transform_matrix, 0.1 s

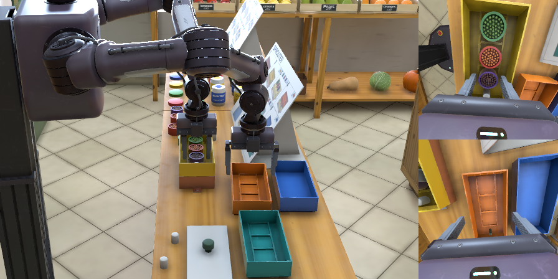R 515 -139 83, 1 0 -100, 98 -20 1, 110. L 389 -13 74, 1 0 -100, 99 -15 1, 55. Base. Camera 137 -1403 840, 18 87 -45, 98 -20 2
right matrix: 0.197 0.980 0.005 0.515 0.980 -0.197 -0.001 -0.139 0.000 0.005 -1.000 0.083; gripper: 0.110
left matrix: 0.155 0.988 0.005 0.389 0.988 -0.155 -0.002 -0.013 -0.001 0.006 -1.000 0.074; gripper: 0.055
base: 0.000 0.000 0.000

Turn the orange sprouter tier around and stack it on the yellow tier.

right matrix: 0.197 0.980 0.005 0.515 0.980 -0.197 -0.001 -0.139 0.001 0.005 -1.000 0.083
left matrix: 0.155 0.988 0.004 0.387 0.988 -0.155 -0.002 0.007 -0.001 0.004 -1.000 0.106
